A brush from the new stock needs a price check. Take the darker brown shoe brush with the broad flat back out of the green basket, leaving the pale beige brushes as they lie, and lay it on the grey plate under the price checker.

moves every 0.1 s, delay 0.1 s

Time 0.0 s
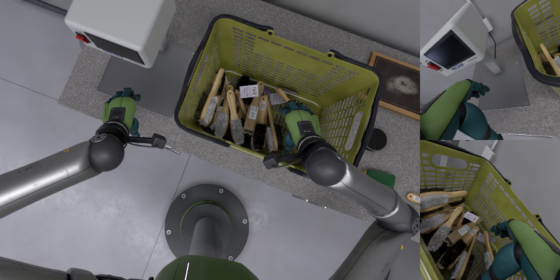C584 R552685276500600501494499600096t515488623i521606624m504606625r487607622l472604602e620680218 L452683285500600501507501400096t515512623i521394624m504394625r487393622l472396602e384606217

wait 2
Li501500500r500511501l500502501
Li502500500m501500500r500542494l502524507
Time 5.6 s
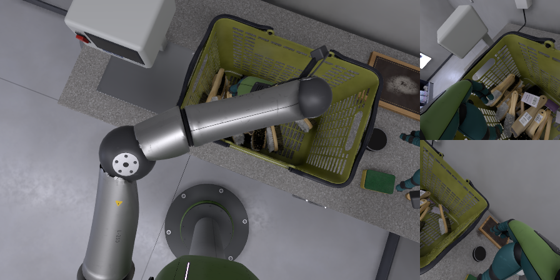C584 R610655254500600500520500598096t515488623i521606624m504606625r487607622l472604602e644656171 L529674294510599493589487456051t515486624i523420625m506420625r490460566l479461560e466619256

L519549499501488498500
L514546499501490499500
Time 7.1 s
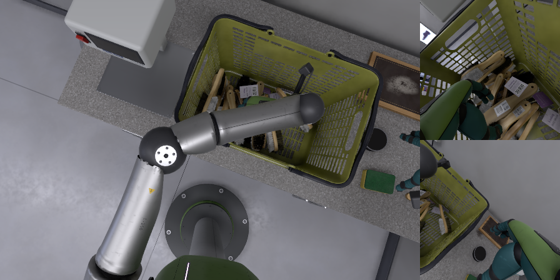C584 R610655253500600500520500598096t515488623i521606624m504606625r487607622l472604602e644656171 L537704293513599497596486474051t515486624i523420625m506420625r490460566l479461560e478638258

L499500500e510478489
Le507485492
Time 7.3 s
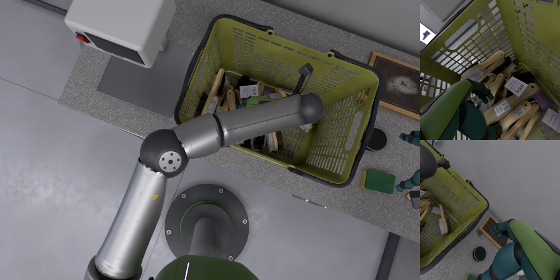C584 R610655254500600500520500598096t515488623i521606624m504606625r487607622l472604602e644656171 L537704293514599497596486474051t515486624i523420625m506420625r490460566l479461560e480633256

hold
hold
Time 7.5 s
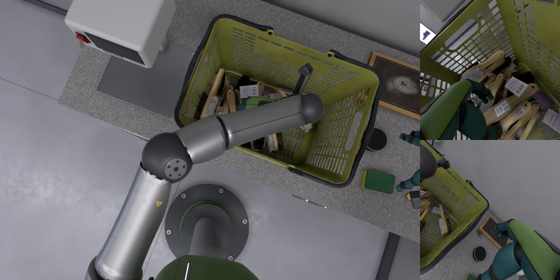C584 R610655253500600500520500598096t515488623i521606624m504606625r487607622l472604602e644656171 L537704293514599497596486474051t515486624i523420625m506420625r490460566l479461560e481629254

L499508501500499500500
L497516502e495517508
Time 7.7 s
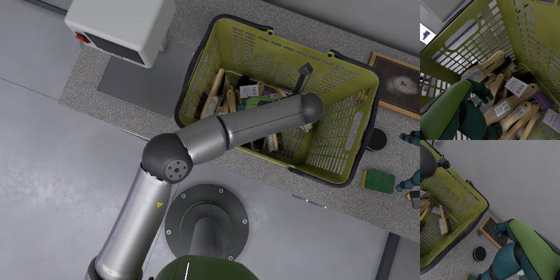C584 R610655254500600500520500598096t515488623i521606624m504606625r487607622l472604602e644656171 L537704294514599497596486474051t515486624i523420625m506420625r490460566l479461560e481629254

L496520503500499500500e493523510
L497520502e494523508
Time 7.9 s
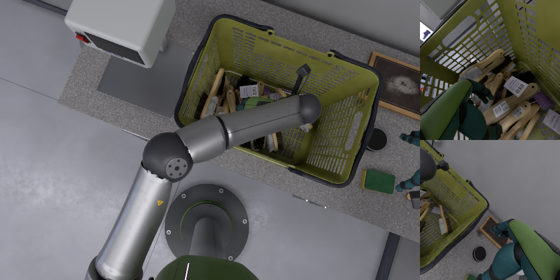C584 R610655253500600500520500598096t515488623i521606624m504606625r487607622l472604602e644656171 L536707294514599497596486475051t515486624i523420625m506420625r490460566l479461560e481632256

L499517500500499500500e497518505
L500514500e498514504
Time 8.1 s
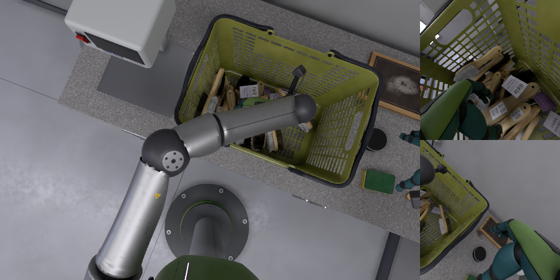C584 R610655254500600500520500598096t515488623i521606624m504606625r487607622l472604602e644656171 L536712294514599497596486476051t515486624i523420625m506420625r490460566l479461560e479637258

L500509501e498511503
L500506500e498509502
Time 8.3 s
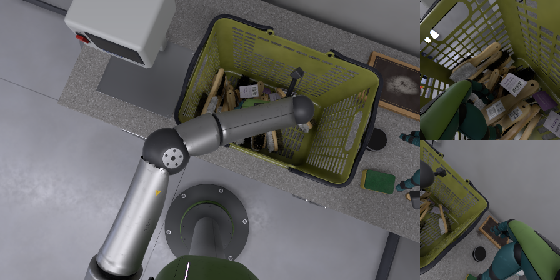C584 R610655253500600500520500598096t515488623i521606624m504606625r487607622l472604602e644656171 L536714294513599497596486476051t515486624i523420625m506420625r490460566l479461560e479640258

L500504500
hold
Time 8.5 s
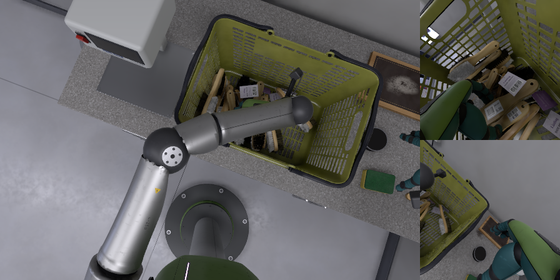C584 R610655253500600500520500598096t515488623i521606624m504606625r487607622l472604602e644656171 L536716294514599497596486476051t515486624i523420625m506420625r490460566l479461560e479642259

L500500500
hold
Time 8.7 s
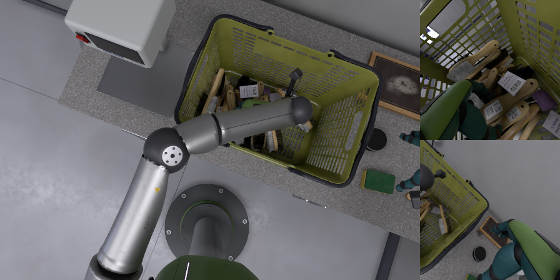C584 R610655253500600500520500598096t515488623i521606624m504606625r487607622l472604602e644656171 L536717295514599497596486476051t515486624i523420625m506420625r490460566l479461560e479643259

Lt500497500i500503500m500502500
Lt500495500i500505500m500504500
Lt500495500i500505500m500504500
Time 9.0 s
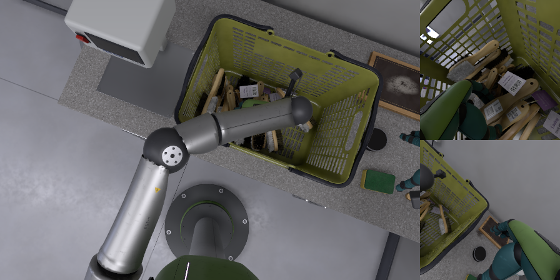C584 R610655253500600500520500598096t515488623i521606624m504606625r487607622l472604602e644656171 L536717295514599497596486476048t515485624i523422625m506421625r490460566l479461560e479643259

Lt500496500i500505500m500504500
Lt500496500i500505500m501504500
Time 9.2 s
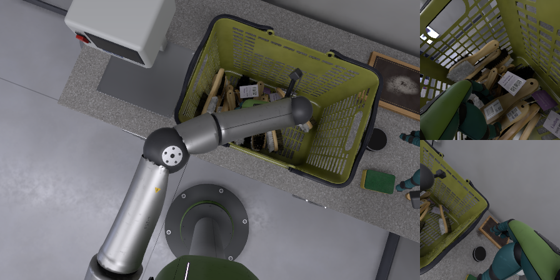C584 R610655253500600500520500598096t515488623i521606624m504606625r487607622l472604602e644656171 L536717295514599497596486476042t515481624i523425625m506424625r490460566l479461560e479643259

Li500505500m501504500
Lt500497500i500506500m500504500
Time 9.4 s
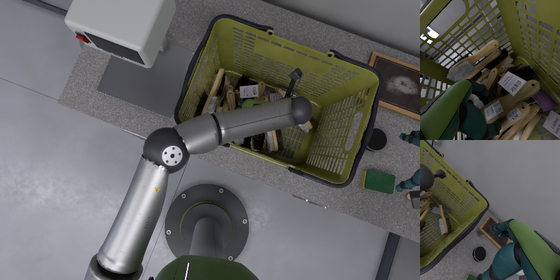C584 R610655254500600500520500598096t515488623i521606624m504606625r487607622l472604602e644656171 L535717295514599497596486476038t515480624i524427626m506426625r490460566l479461560e479643259

Lt500501500i500501500m500499500
Lt500493499i500503499m500502499r500500499l500500499
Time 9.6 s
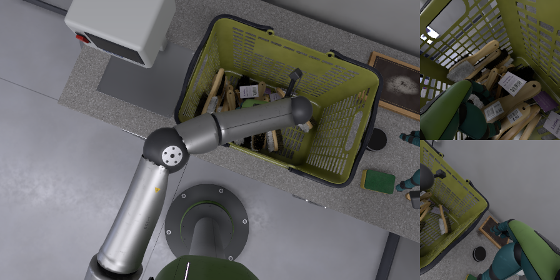C584 R610655254500600500520500598096t515488623i521606624m504606625r487607622l472604602e644656171 L535717295513599497596486476036t515480624i524430626m506428625r490460566l479461560e479643259

Lt501485497i499507498m500506498r500500497l500500497
L500499500t501480495i499510497m499509497l501500497
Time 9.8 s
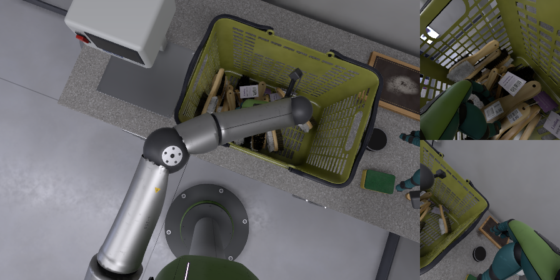C584 R610655254500600500520500598096t515488623i521606624m504606625r487607622l472604602e644656171 L535717295514599497596486476035t515479624i524429626m507428625r490460566l479461559e479643259

L500493500r500500497e497501501
L500485500t502481496i499511498m500509498r500500497l501499497e494502503
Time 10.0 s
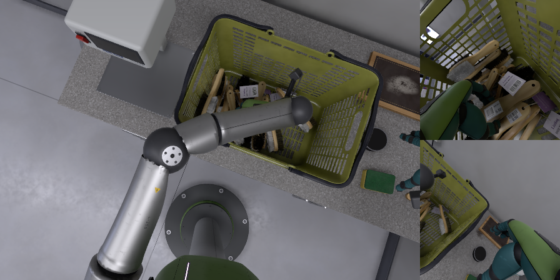C584 R610655254500600500520500598096t515488623i521606624m504606625r487607622l472604602e644656171 L535716295513599497596486476033t515477624i524430625m506428624r490460564l479461557e479643259

L500477500r500500497e493502503
L501471500r500500497l500500498e493501503
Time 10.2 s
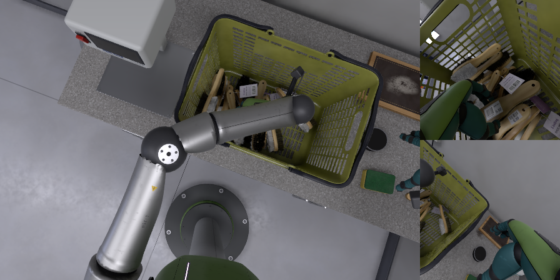C584 R610655254500600500520500598096t515488623i521606624m504606625r487607622l472604602e644656171 L535712294514599497596486476033t515477624i524430625m506428625r490460562l479460555e477643260

L500468500t502481495i498511497r500500497l500500498e495498502
L500471501
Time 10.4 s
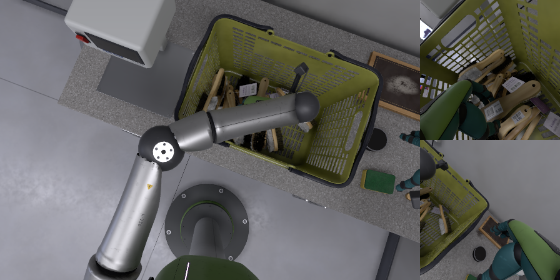C584 R610655253500600500520500598096t515488623i521606624m504606625r487607622l472604602e644656171 L536705294514599497596486477033t515477624i524430626m507428625r491460560l479460554e476643260

L500482501
Lm499509497r499499498l500499498
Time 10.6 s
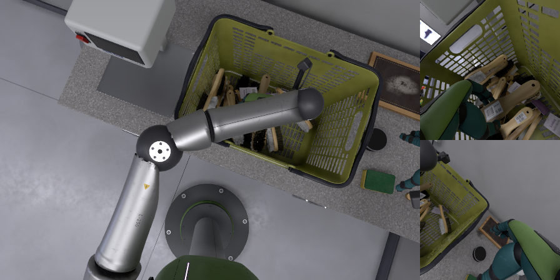C584 R610655253500600500520500598096t515488623i521606624m504606625r487607622l472604602e644656171 L535699295514599497596486477033t515477624i524430625m507429625r491460559l479460553e475642260

hold
hold
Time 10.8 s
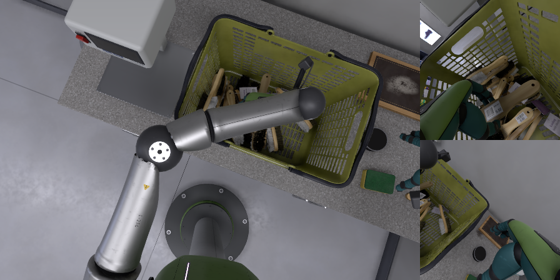C584 R610655253500600500520500598096t515488623i521606624m504606625r487607622l472604602e644656171 L535699295513599497596486477033t515477624i523430625m507429625r490460558l479460552e475641260

L496485499500504499500r500498499l500499499
L492468498499509498500
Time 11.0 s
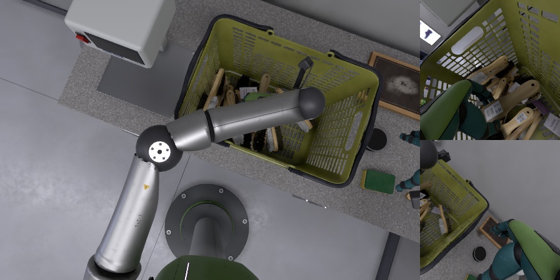C584 R610655253500600500520500598096t515488623i521606624m504606625r487607622l472604602e644656171 L535699295513599497596486477033t515477624i523430625m506429625r490459557l479459551e475641260

L488456498499512498500
L486451498499514498500e475469499
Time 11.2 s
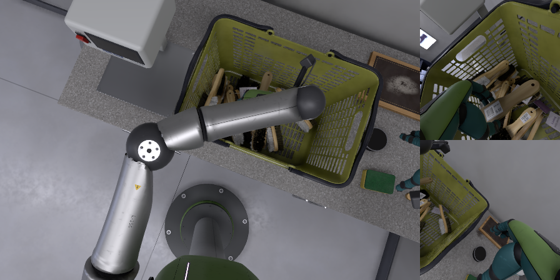C584 R610655253500600500520500598096t515488623i521606624m504606625r487607622l472604602e644656171 L533690294515599495593484468033t515477624i523430625m506429625r490458556l478458551e472637260

L485448498498515497500e475458493
L483447498498516497500e475450486
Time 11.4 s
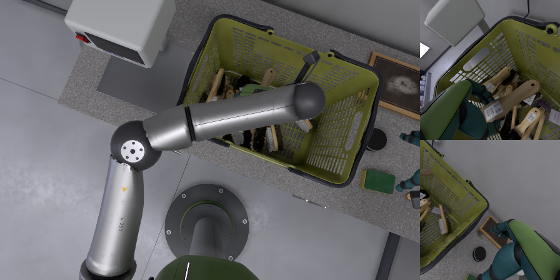C584 R610655254500600500520500598096t515488623i521606624m504606625r487607622l472604602e644656171 L531682294516599493591483461033t515477624i523430625m506429625r490458556l478458551e466631260

L478451497499517498500e471451483
L472455496499517498500e463462485
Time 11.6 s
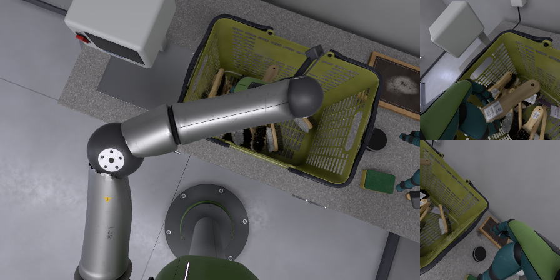C584 R610655253500600500520500598096t515488623i521606624m504606625r487607622l472604602e644656171 L526667293517598489583480448033t515477624i523430625m506429625r490458556l478458551e461620258

L463462496499518499500e454477490
L456471497500518500500e448480488
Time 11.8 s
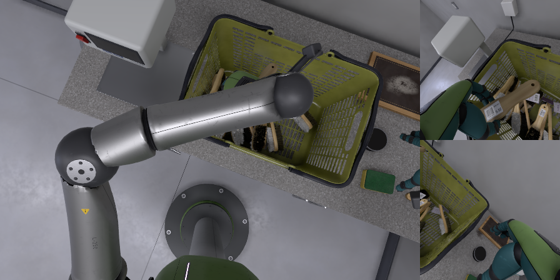C584 R610655253500600500520500598096t515488623i521606624m504606625r487607622l472604602e644656170 L519658292517598487575478437033t515477624i523430625m506429625r490458556l478458551e453611254

L451481497501518500500e444482484
L447488495501517501500e441491484
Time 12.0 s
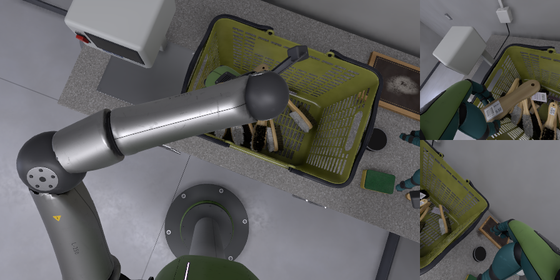C584 R610655254500600500520500598096t515488623i521606624m504606625r487607622l472604602e644656170 L509652291515598485565479427033t515477624i523430625m506429625r490458556l478458551e441607252

L445494495502516501500e440502486
L445497496502516501500e441508484
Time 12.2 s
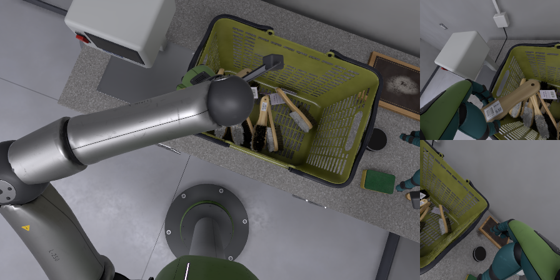C584 R610655253500600500520500598096t515488623i521606624m504606625r487607622l472604602e644656170 L497650290512598485556480419033t515477624i523430625m506429625r490458556l478458551e429604248

L445497496502516502500
L446497496502515502500
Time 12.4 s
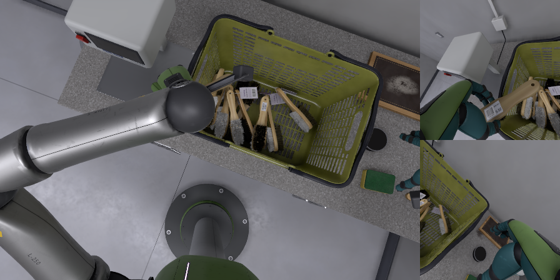C584 R610655254500600500520500598096t515488623i521606624m504606625r487607622l472604602e644656170 L488650289511598485548482414033t515477624i523430625m506429625r490458556l478458551e415606245

L446499496502515502500
L446501497502516501500e448522473
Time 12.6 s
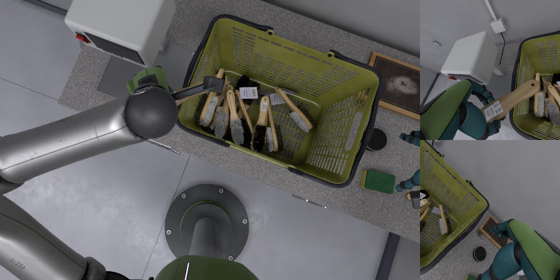C584 R610655254500600500520500598096t515488623i521606624m504606625r487607622l472604602e644656170 L473649288507599486535484408033t515477624i523430625m506429625r490458556l478458551e403610241

L446507499502517501500e451527471
L449514501502517501500e455535474
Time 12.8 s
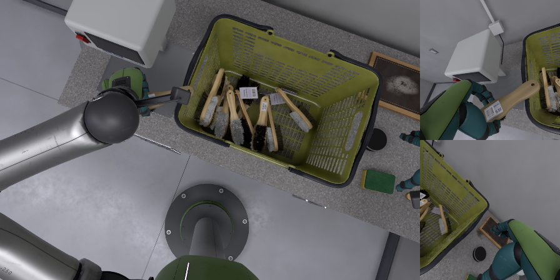C584 R610655254500600500520500598096t515488623i521606624m504606625r487607622l472604602e644656170 L464650288505599487527486405033t515477624i523430625m506429625r490458556l478458551e391615235

L453525505502517501500
L459533508502516501500
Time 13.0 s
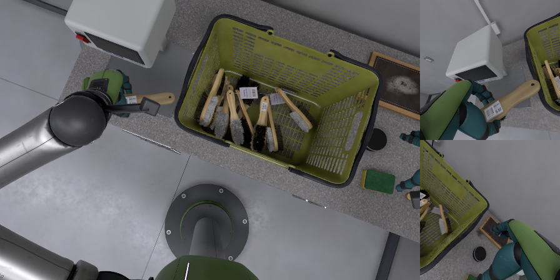C584 R610655254500600500520500598096t515488623i521606624m504606625r487607622l472604602e644656170 L450654288502599488511488401033t515477624i523430625m506429625r490458556l478458551e382622229

L467541511502515501500
L473546513502514500500
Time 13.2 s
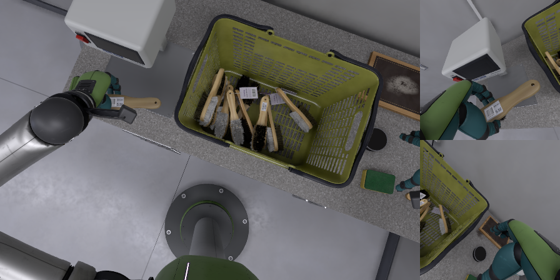C584 R610655253500600500520500598096t515488623i521606624m504606625r487607622l472604602e644656170 L441662290500599489499489401033t515477624i523430625m506429625r490458556l478458551e374631224

L476548514501513500500
L478548514501512499500
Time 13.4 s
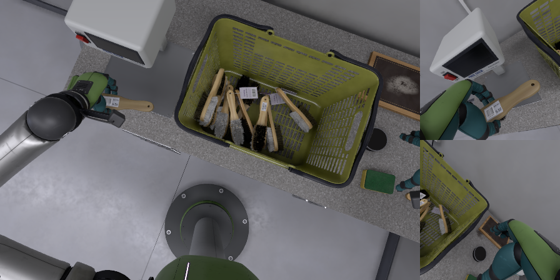C584 R610655254500600500520500598096t515488623i521606624m504606625r487607622l472604602e644656170 L436673293499600490489490401033t515477624i523430625m506429625r490458556l478458551e370638220

L481548515501512499500
L483548518501511500500e496512494
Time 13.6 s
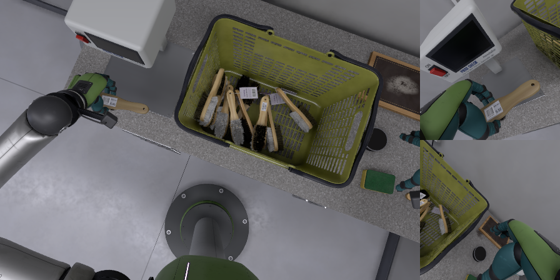C584 R610655253500600500520500598096t515488623i521606624m504606625r487607622l472604602e644656171 L431683296498600491480491403033t515477624i523430625m506429625r490458556l478458551e367643217

L489548523501509500500e501506505
L496546528501507500500
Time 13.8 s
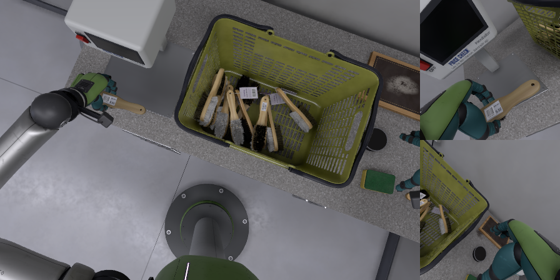C584 R610655253500600500520500598096t515488623i521606624m504606625r487607622l472604602e644656171 L427694301497600492472491404033t515477624i523430625m506429625r490458556l478458551e367646216

L505543532500505500500
L512540536
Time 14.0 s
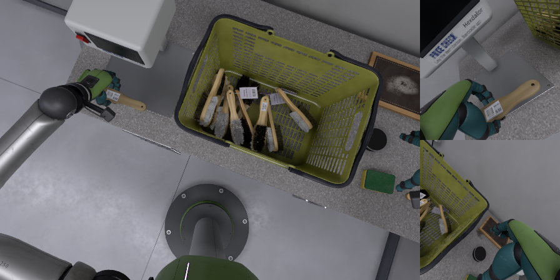C584 R610655253500600500520500598096t515488623i521606624m504606625r487607622l472604602e644656171 L427704307497600492467491406033t515477624i523430625m506429625r490458556l478458551e368647219

L516535536499501500500
L517530533499500500500e525503535
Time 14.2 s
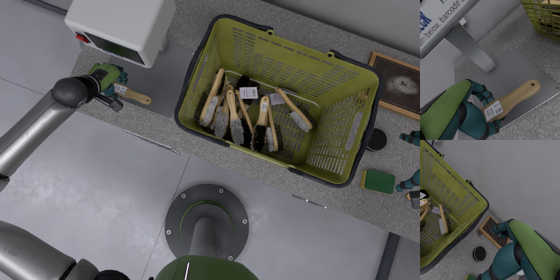C584 R610655254500600500520500598096t515488623i521606624m504606625r487607622l472604602e644656171 L430713315496600491466490407033t515477624i523430625m506429625r490458556l478458551e372648227

L514526526499499500500e522503528
L509523518499499500500
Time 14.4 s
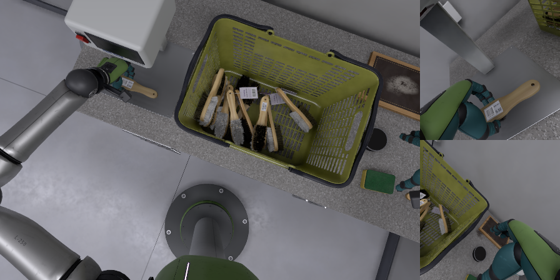C584 R610655254500600500520500598096t515488623i521606624m504606625r487607622l472604602e644656171 L432718320496599490465489407033t515477624i523430625m506429625r490458556l478458551e378649234

L505518509499500500500
L503513503499500501500
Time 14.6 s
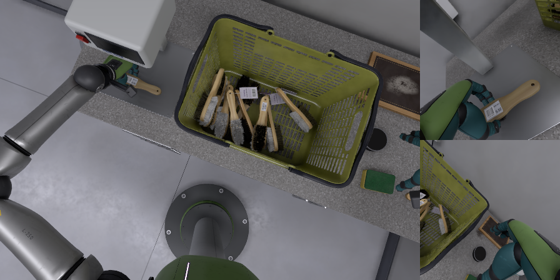C584 R610655254500600500520500598096t515488623i521606624m504606625r487607622l472604602e644656171 L434724324496599489466488407033t515477624i523430625m506429625r490458556l478458551e382650239

L502509501499500501500
L500507501
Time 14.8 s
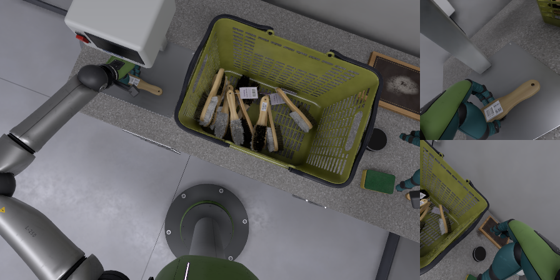C584 R610655254500600500520500598096t515488623i521606624m504606625r487607622l472604602e644656171 L435727325495599488466487407033t515477624i523430625m506429625r490458556l478458551e383651240

hold
hold
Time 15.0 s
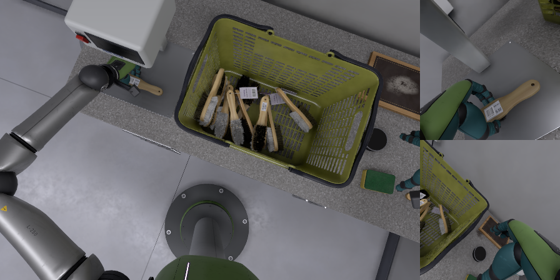C584 R610655254500600500520500598096t515488623i521606624m504606625r487607622l472604602e644656171 L434728325495599487466486407033t515477624i523430625m506429625r490458556l478458551e383652241

hold
hold
L500502500
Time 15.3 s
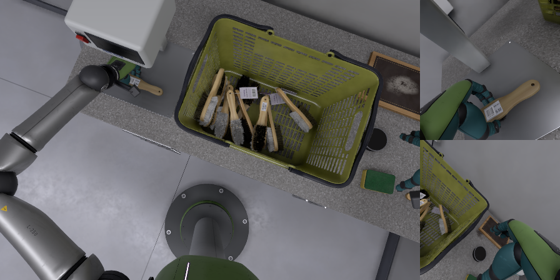C584 R610655253500600500520500598096t515488623i521606624m504606625r487607622l472604602e644656171 L434728325495599488466487407033t515477624i523430625m506429625r490458556l478458551e383652241

L500503500
hold
